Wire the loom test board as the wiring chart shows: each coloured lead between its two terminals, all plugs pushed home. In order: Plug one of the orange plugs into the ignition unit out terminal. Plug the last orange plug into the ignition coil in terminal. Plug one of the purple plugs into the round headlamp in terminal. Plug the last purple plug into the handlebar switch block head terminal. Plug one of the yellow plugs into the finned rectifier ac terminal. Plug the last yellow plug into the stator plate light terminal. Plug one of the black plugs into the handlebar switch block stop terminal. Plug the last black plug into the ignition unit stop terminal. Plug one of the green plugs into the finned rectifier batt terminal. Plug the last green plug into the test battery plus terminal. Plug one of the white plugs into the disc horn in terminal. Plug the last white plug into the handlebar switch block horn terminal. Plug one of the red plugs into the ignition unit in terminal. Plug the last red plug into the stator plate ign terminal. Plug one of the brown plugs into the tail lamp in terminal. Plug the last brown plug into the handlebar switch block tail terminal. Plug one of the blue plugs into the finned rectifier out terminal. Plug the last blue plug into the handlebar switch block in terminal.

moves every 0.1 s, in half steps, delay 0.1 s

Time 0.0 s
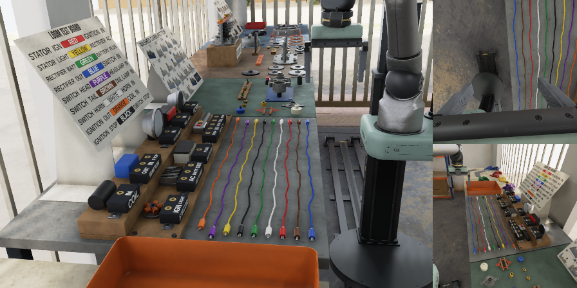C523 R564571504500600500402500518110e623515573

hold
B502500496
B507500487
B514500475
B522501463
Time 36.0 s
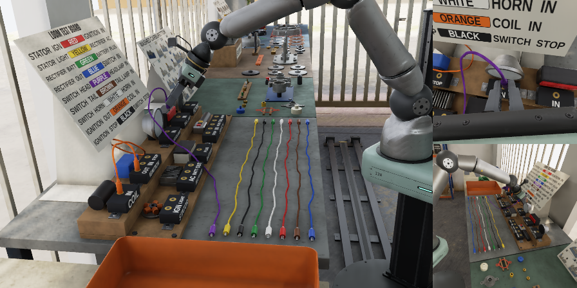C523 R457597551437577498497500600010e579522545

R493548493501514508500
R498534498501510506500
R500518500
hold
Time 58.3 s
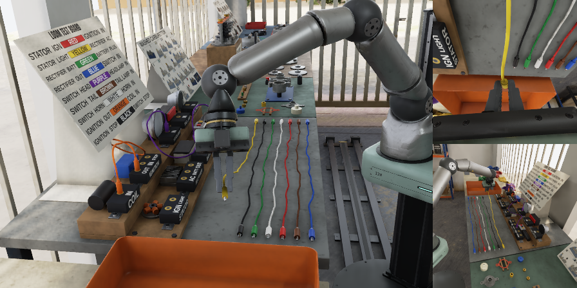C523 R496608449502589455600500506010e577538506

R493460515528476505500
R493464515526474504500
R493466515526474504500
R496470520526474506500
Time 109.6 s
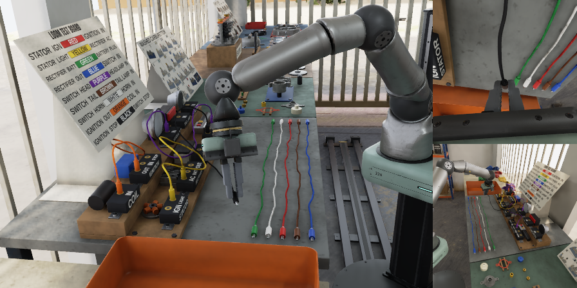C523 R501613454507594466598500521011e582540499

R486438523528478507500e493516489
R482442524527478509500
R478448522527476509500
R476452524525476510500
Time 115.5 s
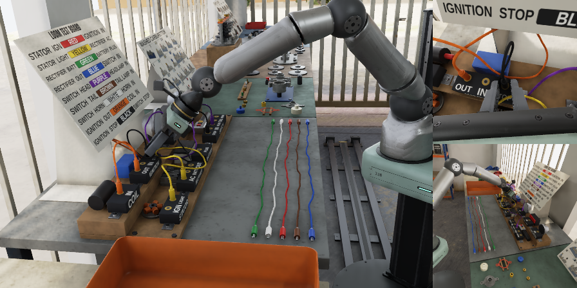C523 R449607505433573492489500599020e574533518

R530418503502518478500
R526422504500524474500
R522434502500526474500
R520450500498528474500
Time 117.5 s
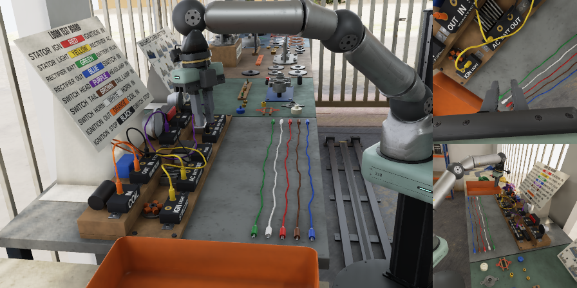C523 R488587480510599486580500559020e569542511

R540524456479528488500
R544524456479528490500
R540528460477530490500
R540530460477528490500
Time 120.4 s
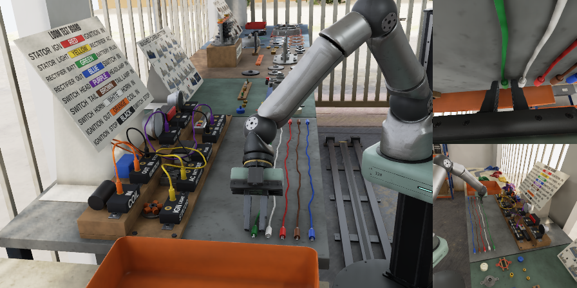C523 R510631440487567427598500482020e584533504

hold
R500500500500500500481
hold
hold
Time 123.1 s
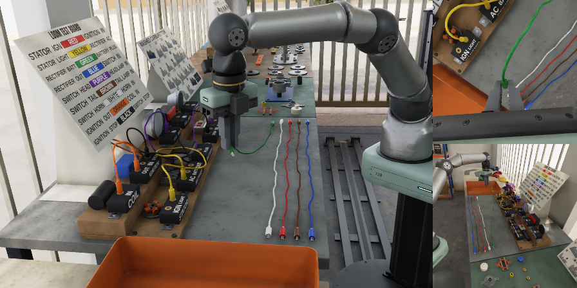C523 R498590462494600508579500561010e583541496

R475490536517470516500
R472492538515470515500
R470494541512470517500
R470498541512468517500
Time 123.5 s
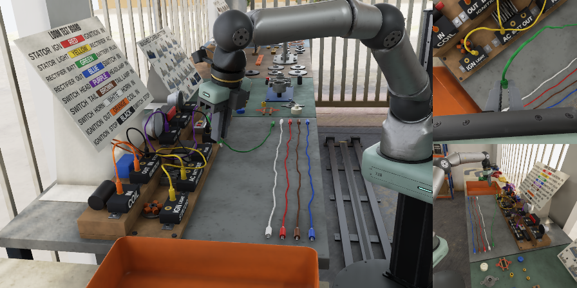C523 R492588470480596517563500578010e588537497

R470500545512468519500
R467504547510468519500
R467506549508468517500e524472518
R467508549506468517500e520472522
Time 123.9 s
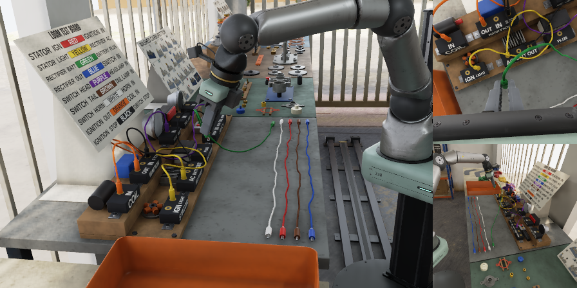C523 R485589480462591517542500591010e593530501

R467514547506466519500
R469522547504466518500
R472532544503468516500
R474538540502468518500
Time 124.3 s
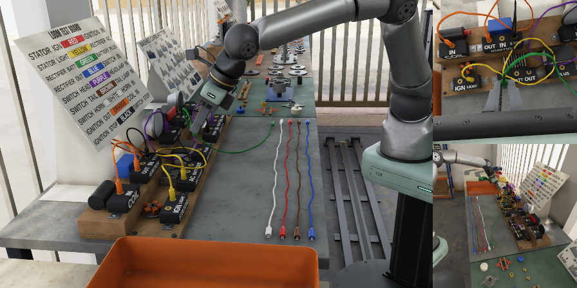C523 R478593491447584509517500599010e595525508

R477548532501468516500
R482554524499470514500
R486556519499476512500
R493554511499480510500
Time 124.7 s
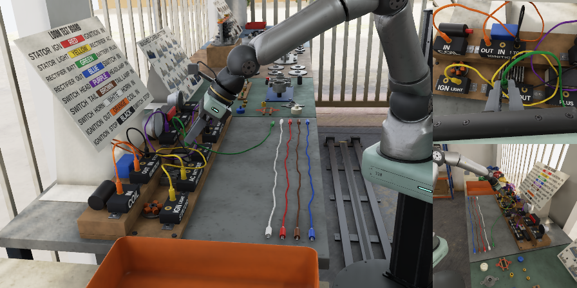C523 R474604497437578496494500600010e591522516

R497548506499484508500
R500536504500490504500
R500518500498494502500
hold
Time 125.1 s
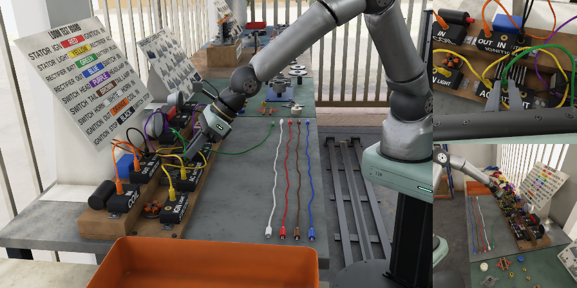C523 R473613499434574489484500599010e587523521

R500500500500500500500
hold
hold
hold
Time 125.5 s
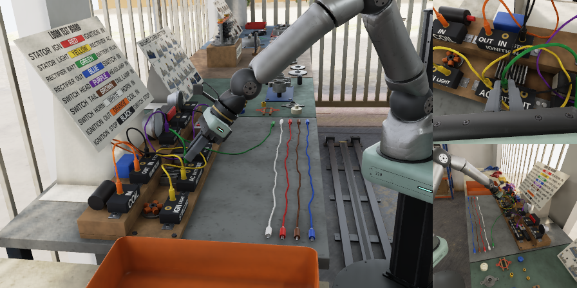C523 R473614499434574488483500599010e587523521

R502508500
R502516500500500502500
R500518500
R500514500
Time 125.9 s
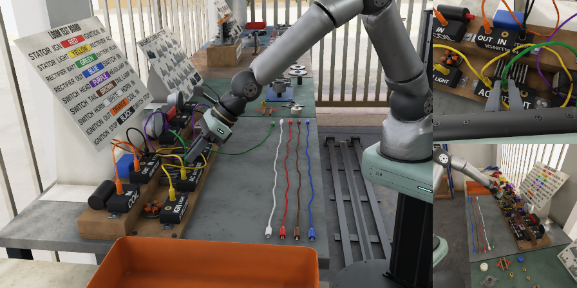C523 R473616499433574488483500599010e586523521

R500512502
R500512502
R500514500
R500518500
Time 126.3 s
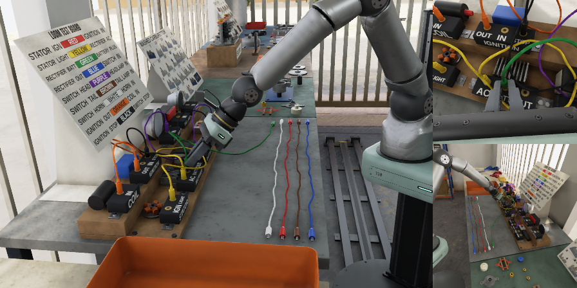C523 R473618499433573488483500599010e585524521

R500522500
R500526500
hold
R500518502
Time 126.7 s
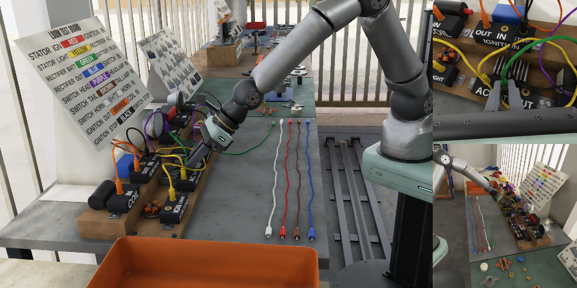C523 R473620498432572488483500599010e584524521

hold
hold
R500508500
R502500500
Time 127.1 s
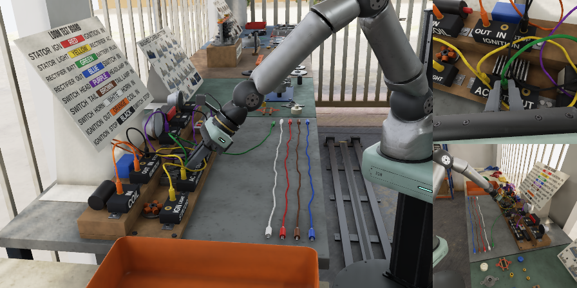C523 R473620498432572488483501599010e584524521

R502498502
hold
hold
R502498502500500500510
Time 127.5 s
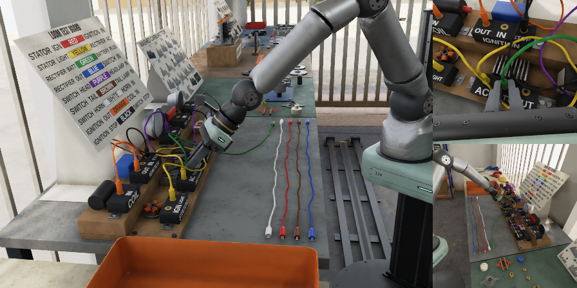C523 R473620498433573488483500599010e584524521

hold
hold
hold
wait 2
R508474501502500496500
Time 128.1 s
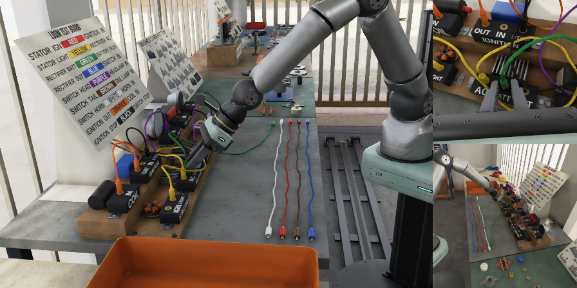C523 R473620499433573488483500599020e585524521

R518448502503498490500
R526424504503494484500
R528416507504488478500
R530416505507484472500
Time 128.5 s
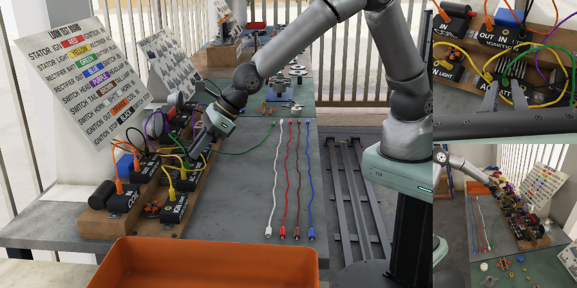C523 R477607499440579488480500598020e592518526

R525424508509482471500
R525440512509478471500
R528454523509478471500
R531468535511478471500
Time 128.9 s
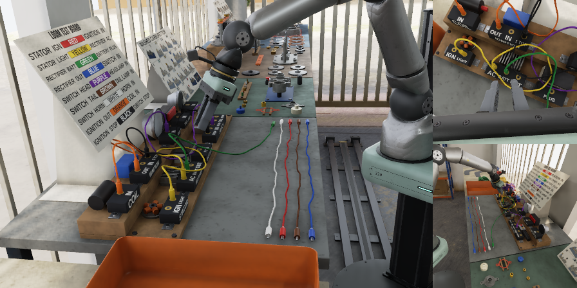C523 R484592502461591485465500594020e592517531

R536480548513478471500
R541492558515478471500
R544498566515478473500
R545502573517476473500
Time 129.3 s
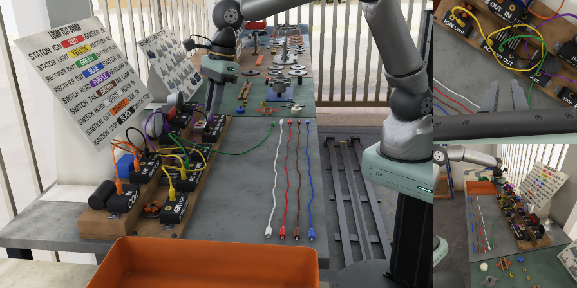C523 R492588513483598490450500587020e590517535

R547506579516476475500
R549512581518478476500
R552512585520478476500
R552514587520478478500
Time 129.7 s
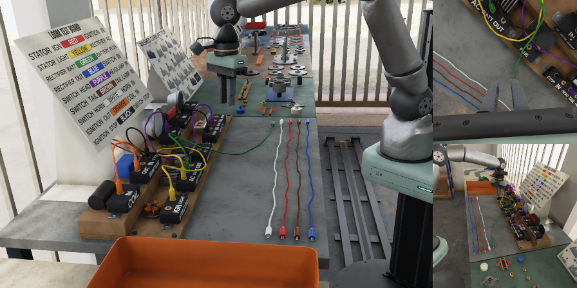C523 R503589530502600502436500576020e591516539

R554518591522478478500
R554520589522478478500
R552522587524478480500
R550526589524478482500
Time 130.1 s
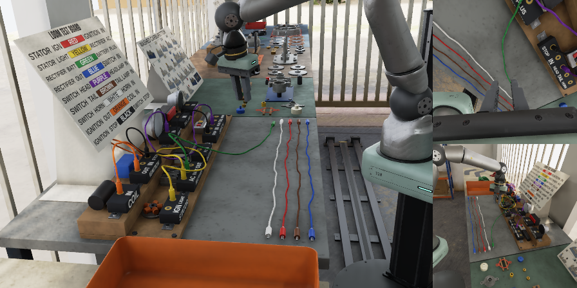C523 R515593550516597519423500564020e594514541

R548530587526478482500
R547534583526478482500
R545538578526476484500
R541544576527476486500
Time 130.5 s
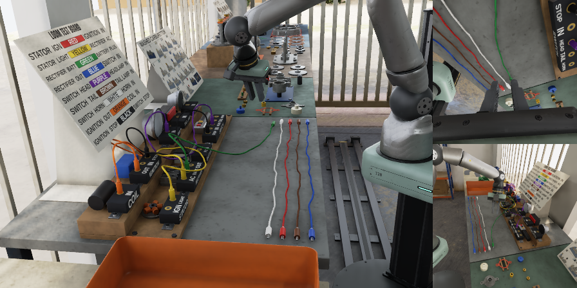C523 R526600569524589540414500550020e596513543

R538550570527478488500
R532556561527480490500
R527560551525482490500
R519558538521484492500
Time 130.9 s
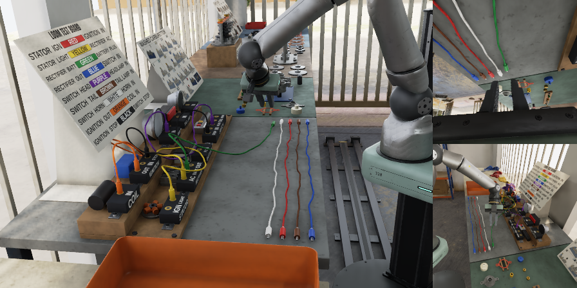C523 R534611584523576561406500535020e593515541

R512554527516486496500
R508544517512490497500
R503532508508494499500
R502518504
